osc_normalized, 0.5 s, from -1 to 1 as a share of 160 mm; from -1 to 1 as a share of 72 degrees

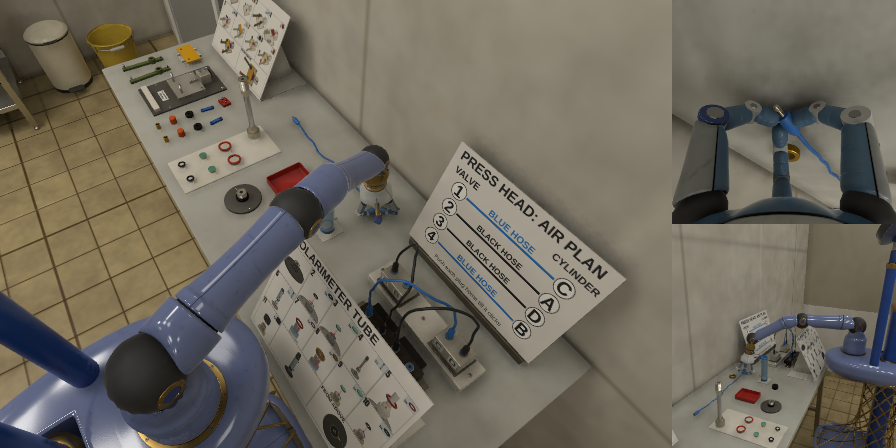R 716 222 3, 20 6 -98, -40 92 -2, 12, tips 0 -15 129, 13 10 129, -11 1 128. Base. Camera 160 -317 982, 35 47 -81, 80 -60 0

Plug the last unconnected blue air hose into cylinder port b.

[0.001, 0.000, -0.016, 0.000, 0.000, 0.000, 1.00, 0.000, -0.009, 0.018, 0.024, -0.015, 0.025, -0.010, 0.038, 0.036, 0.000, 0.000, 0.000]
